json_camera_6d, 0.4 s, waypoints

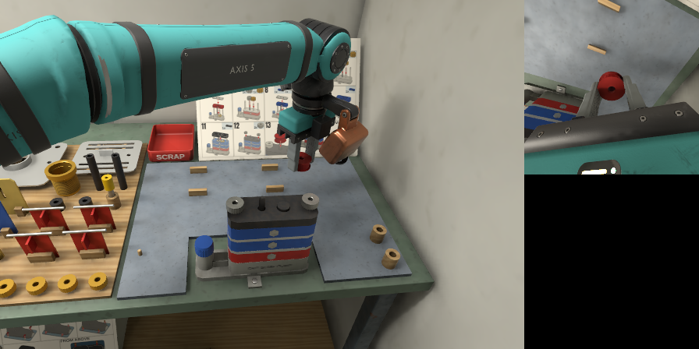R 80 -29 690, -5 77 63, 76 -38 53, 38. Camera 512, 5 -78 -63
{"arm": {"position": [0.080, -0.029, 0.690], "rotation": [-0.649, -0.505, 0.569, 0.759, -0.382, 0.527], "gripper": 0.038}}

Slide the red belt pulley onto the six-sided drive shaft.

{"arm": {"position": [0.030, -0.010, 0.563], "rotation": [-0.704, -0.469, 0.534, 0.709, -0.414, 0.571], "gripper": 0.032}}
